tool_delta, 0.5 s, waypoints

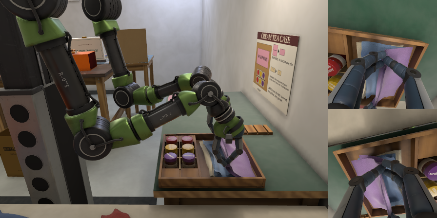R 183 420 619, 0 100 -1, -99 0 16, 0, tips 0 -4 146, 12 8 147, -12 8 147. L 200 421 828, 0 100 -1, 100 0 0, 0, tips 0 10 145, 12 0 146, -12 -2 146. Base. Camera 487, -2 35 93, 100 5 0

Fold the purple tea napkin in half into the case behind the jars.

R503532521500500500500t500524486i500482491m500481490 L503468521500500500500t500478489i500516492m500516491 B500500500
